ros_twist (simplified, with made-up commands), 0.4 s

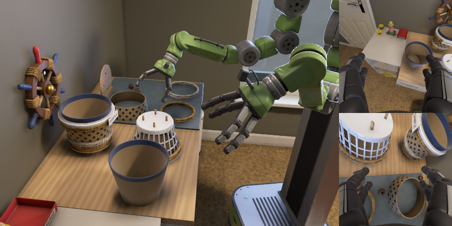R 679 -114 970, 55 38 -74, 83 -28 47, 112, tips 18 -64 147, 18 64 147, -18 64 147, -18 -64 147. L 560 471 1176, 79 0 -62, 0 -100 0, 126, tips 18 74 147, 18 -74 147, -18 -74 147, -18 74 147. Base. Camera 763 1099 1613, -11 -84 -53, -99 13 2

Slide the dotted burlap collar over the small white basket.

right_twist: {linear: {x: 0.073, y: -0.076, z: -0.023}, angular: {x: 0.37, y: 0.13, z: -0.56}}
right_gripper: {position: 0.112}
right_thumb: {thumb_x: 0.000, thumb_y: 0.000, thumb_z: 0.000}
right_index: {index_x: 0.000, index_y: 0.000, index_z: 0.000}
right_middle: {middle_x: 0.000, middle_y: 0.000, middle_z: 0.000}
right_ring: {ring_x: 0.000, ring_y: 0.000, ring_z: 0.000}
left_twist: {linear: {x: 0.000, y: 0.000, z: 0.000}, angular: {x: 0.00, y: 0.00, z: 0.00}}
left_gripper: {position: 0.126}
left_thumb: {thumb_x: 0.000, thumb_y: 0.000, thumb_z: 0.000}
left_index: {index_x: 0.000, index_y: 0.000, index_z: 0.000}
left_middle: {middle_x: 0.000, middle_y: 0.000, middle_z: 0.000}
left_ring: {ring_x: 0.000, ring_y: 0.000, ring_z: 0.000}
cmd_vel: {linear: {x: 0.000, y: 0.000}, angular: {z: 0.000}}
